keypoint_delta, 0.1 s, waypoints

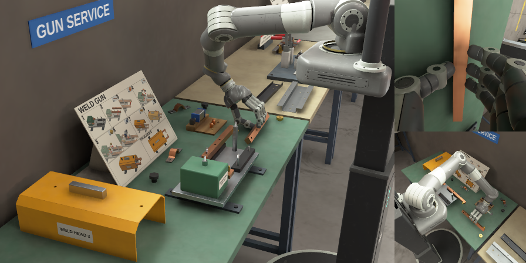R 240 819 1835, 60 75 -26, 69 -66 -30, 16, tips 0 -20 175, 30 18 178, 0 19 178, -30 19 179. Base. Camera 851, 0 42 91, 100 0 0

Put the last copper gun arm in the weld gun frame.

R499500501514488495494506503t500519492i500487495m500489496r500488496 B500500500
